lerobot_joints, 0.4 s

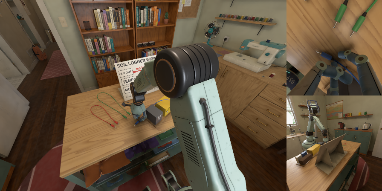R joints 4 21 106 7 45 62, 444 -18 819, -3 7 -100, 32 -94 -8, 28, tips 0 28 102, 17 9 146, -17 9 146. Torso joints 155. Base. Camera 54 167 1413, 65 -38 -66, -51 -86 0
{"j1.pos": 4.3, "j2.pos": 20.6, "j3.pos": 105.7, "j4.pos": 6.6, "j5.pos": 44.7, "j6.pos": 62.0, "grip.pos": 20, "thumb_x.pos": 0.0, "thumb_y.pos": 28.4, "thumb_z.pos": 102.2, "index_x.pos": 16.5, "index_y.pos": 9.1, "index_z.pos": 146.4, "middle_x.pos": -17.0, "middle_y.pos": 9.3, "middle_z.pos": 146.4, "t1.pos": 155.0, "forward.pos": 0.0, "left.pos": 0.0, "turn_left.pos": 0.0}

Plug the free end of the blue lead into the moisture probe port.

{"j1.pos": 5.2, "j2.pos": 23.1, "j3.pos": 101.2, "j4.pos": 8.4, "j5.pos": 47.2, "j6.pos": 64.3, "grip.pos": 20, "thumb_x.pos": 0.0, "thumb_y.pos": 28.1, "thumb_z.pos": 101.9, "index_x.pos": 16.5, "index_y.pos": 9.0, "index_z.pos": 146.5, "middle_x.pos": -16.7, "middle_y.pos": 9.1, "middle_z.pos": 145.9, "t1.pos": 155.0, "forward.pos": 0.0, "left.pos": 0.2, "turn_left.pos": 0.0}
